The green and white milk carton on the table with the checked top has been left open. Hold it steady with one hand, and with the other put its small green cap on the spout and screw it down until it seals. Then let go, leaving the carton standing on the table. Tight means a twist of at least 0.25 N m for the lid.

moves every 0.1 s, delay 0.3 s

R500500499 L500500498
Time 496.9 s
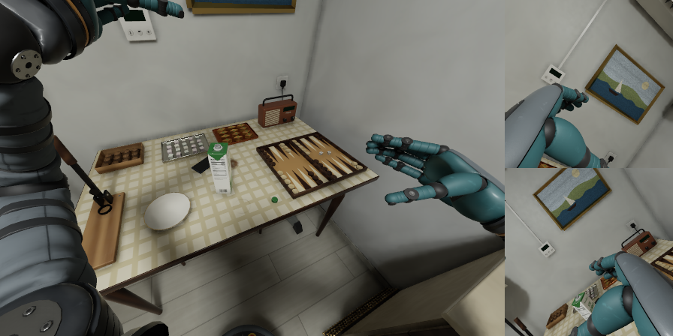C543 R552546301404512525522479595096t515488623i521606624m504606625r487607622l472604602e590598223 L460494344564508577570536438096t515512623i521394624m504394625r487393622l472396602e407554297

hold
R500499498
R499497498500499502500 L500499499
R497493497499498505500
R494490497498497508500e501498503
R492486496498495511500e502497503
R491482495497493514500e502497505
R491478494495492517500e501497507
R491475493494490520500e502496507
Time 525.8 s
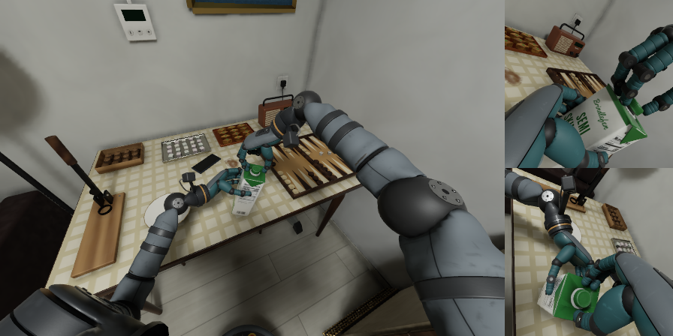C543 R501586345499600501404498527037t515520625i524571625m506574625r490541566l478539560e551547281 L495605346596526499498505400062t515492625i521415625m505414626r488413622l473414609e430614260

R501504494i500494500
R502504494t500506500i500494500m500495500
Rt500501500i500494500m500495500 L500503499
Ri500494500m500495500
Ri500494500m500495500
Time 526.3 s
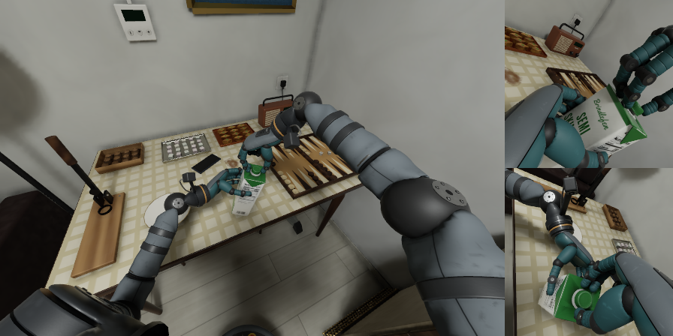C543 R501586344499600501404498527028t515524625i524566626m506569625r490541566l478539560e553547281 L495605346596527499498505400062t515492625i521415625m505414626r488413622l473414609e430614260

R500503497499504499500m500495500
R501503497499511499500i500500499m500495500e511496497
R502503497499520499500t501504499i500499499m501500500
R502502496499529499500t501510498i499496499m500498499r500500499l500500499
R501502496499535499500t502514497i499494499m500495498r500500497l501500497
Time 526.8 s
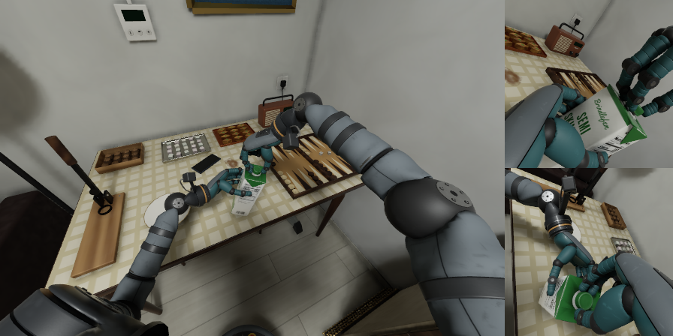C543 R501586344499600501406498534023t514522625i524560625m506562626r490541566l478539560e555546280 L495605346596527499498505400062t515492625i521415626m505414626r488413622l473414609e430614260

R500502497499537500500t503517496i499492498m499491496
R500502498499530500500t502508498i499497499m500495498r500500499l500500499
R501502498500515500500t500499500i500501500m500499500r500500502l500500502
Rt500497500i500503500m500501500e498495500 Lt499484499m499504499r501502500l499504501
Rt501497500i500504500m500502500l500500502
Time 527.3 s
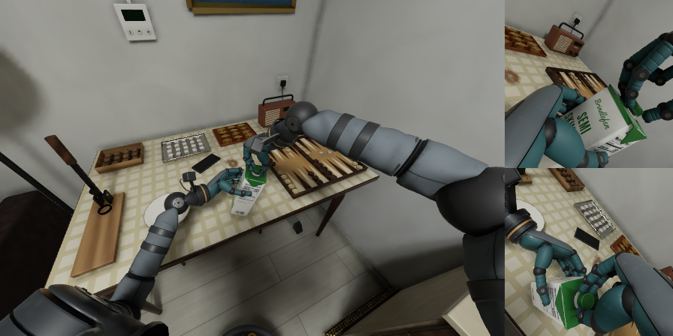C543 R501586344499600501440499580019t513526624i524557625m506564626r490540564l479539557e563537277 L495605346596527498497504400062t515492625i521415626m505414626r488413622l473414609e430614261

R501501498499501499500t501497500i500504500
Rt501497500i500505501m500502500
Rt501494500i501514501m500509499
R501501498500500500500t501497500i500516501m500509499
Rt501500500i500517501m500506499
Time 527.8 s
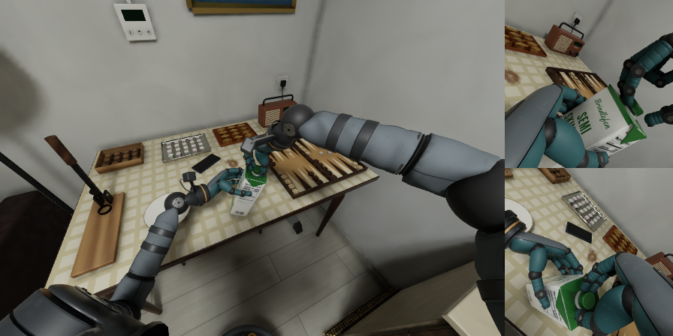C543 R501586344500600501443499582027t514522624i524561624m506567626r490540566l478539560e563535276 L495605346596527499497504400062t516492625i521415626m504414625r488414622l472414609e430614261

Ri499514501m500501500
R500502498500493499500i500511501m500498500
R500503498499478499500i500509501
R500503499499466499500
R500503498499462499500i501505501
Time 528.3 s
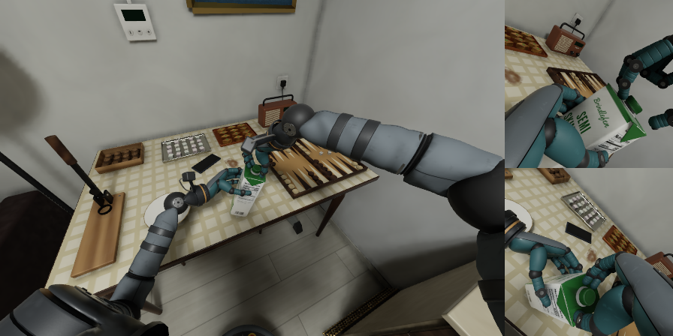C543 R501586344499600501440499580040t515520624i523575625m506575625r490540566l478539560e563536276 L495605346596527499498504400062t516491625i521414625m503414625r488413622l472414609e430614261

R499504498499464499500
R499504497499468500500i502501501
R499505496499476500500i502500501 Lt497484499m501504500r499502500l501503500
R499505495499487499500i502499501
Ri502499500
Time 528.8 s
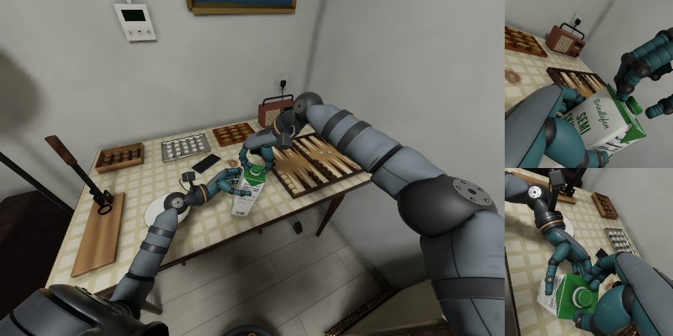C543 R502586345499600501405499530041t515520624i522579625m506573625r490540566l478539560e553546281 L495605346596527499498504400062t516492625i521415625m504415625r488414622l472415610e430614261

Ri502500500
R500504496500499499500
Ri502501501
hold
R501504497t500504500i500497500m500496500 Li500505500m500503500l500505501
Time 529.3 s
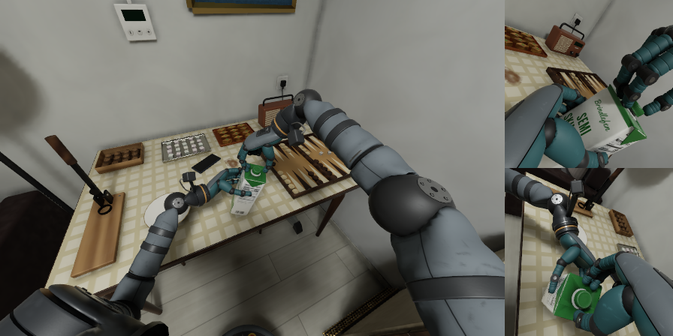C543 R501586344499600500402499519038t515520624i524574625m506573625r490540566l478539560e548546281 L495605346596527499498504400062t515492625i521416626m504414625r488414622l473414609e430614261

R503505496i499495500
Rt500504500i499495500m500495500 Lt500483499l499505501
R503504496t500499500i500496500m500496500
Ri500496500m500496500
R501503497i500496500m500495500
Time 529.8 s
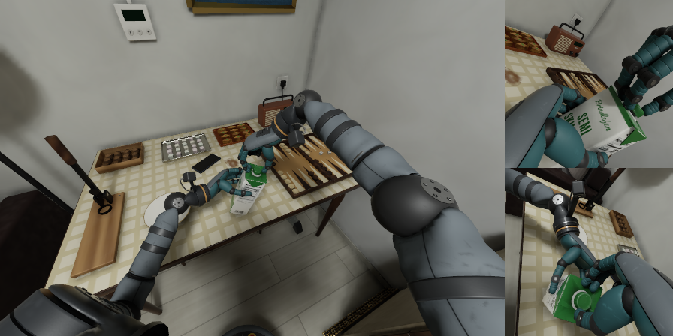C543 R502586344499600500402499519030t515523624i524568625m506569625r490540566l478539560e549547281 L495605346596527499498505400062t515492625i521415626m504414625r488413622l473414609e430614261

R501503497500504499500i500496500m500495500
R502502497500511499500i500496500m500495500
R503502498500520499500i500497500m499500500e525495494
R502502498500531500500i500497501m500501500
R501502497499538500500i500497501m500501500e524478490
